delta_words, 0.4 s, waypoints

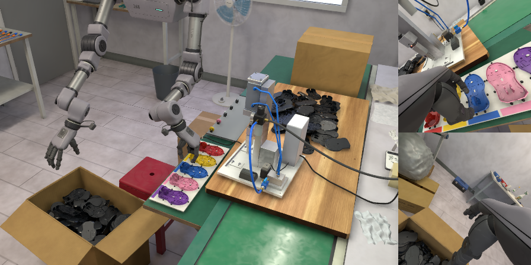R -535 912 1215, -9 99 5, -52 0 -85, 96, tips 15 -12 123, 26 105 124, 5 106 125, -16 106 122, -40 102 103. L -29 896 1218, -13 99 6, -97 -14 22, 19, tips 15 -23 124, 23 -70 126, 5 -43 74, -11 -40 65, -27 -38 59. Base. Camera 963, 1 53 85, 100 -2 0

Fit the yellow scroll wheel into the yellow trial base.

R right 0 L right 52 up 20 away 139 cw 1 close 1t500500500i500500500m500500500r500500500l500500500 B500500500
